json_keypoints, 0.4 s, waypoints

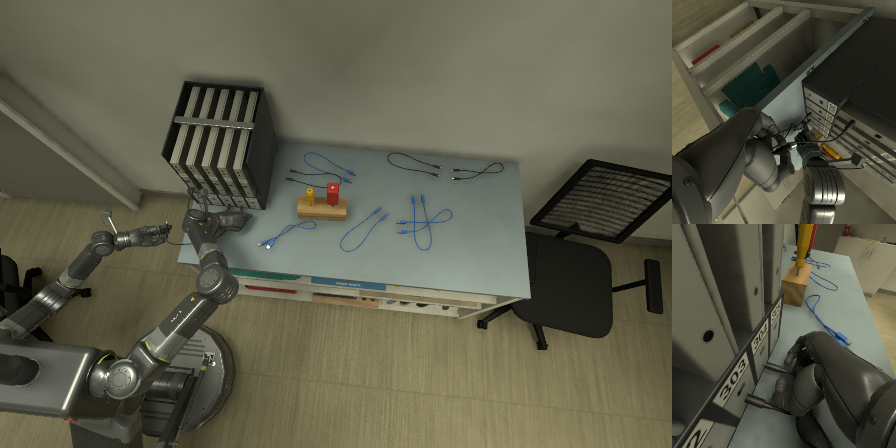R 660 -343 19, 49 0 -87, 0 -100 0, 12, tips 18 28 106, 17 66 108, 6 44 75, -10 40 66, -21 39 60. L 550 -117 104, 23 -94 27, -38 16 91, 0, tips 18 -35 106, 19 -55 108, 7 -45 62, -10 -43 55, -22 -41 51. Base. Camera 152 -770 1354, 35 3 -93, 10 -99 1
{"right": {"points": [601.9, -343.0, 123.9, 660.4, -326.9, 19.2, 660.3, -358.7, 19.1], "thumb": [17.8, 28.3, 106.5], "index": [17.5, 66.2, 107.8], "middle": [6.4, 44.0, 74.7], "ring": [-9.6, 40.2, 66.0], "little": [-21.0, 38.8, 59.7]}, "left": {"points": [522.8, -4.8, 72.2, 546.2, -115.6, 113.1, 553.9, -118.9, 95.0], "thumb": [18.0, -34.8, 106.4], "index": [18.7, -54.7, 108.0], "middle": [6.5, -44.7, 62.5], "ring": [-10.1, -43.4, 55.4], "little": [-22.0, -41.5, 50.7]}, "base": [0.0, 0.0, 0.000]}

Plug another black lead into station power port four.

{"right": {"points": [602.0, -343.2, 124.0, 660.5, -331.6, 19.2, 660.4, -354.4, 19.1], "thumb": [17.8, 33.2, 106.4], "index": [18.3, 57.2, 107.9], "middle": [6.4, 43.8, 74.4], "ring": [-9.7, 40.2, 66.0], "little": [-20.7, 38.7, 59.7]}, "left": {"points": [522.9, -4.8, 72.1, 546.3, -115.5, 113.2, 554.0, -118.9, 94.7], "thumb": [19.4, -41.4, 103.6], "index": [20.1, -48.1, 104.2], "ring": [-10.2, -43.6, 55.3], "little": [-21.6, -41.5, 50.7]}, "base": [0.0, -0.1, 0.000]}
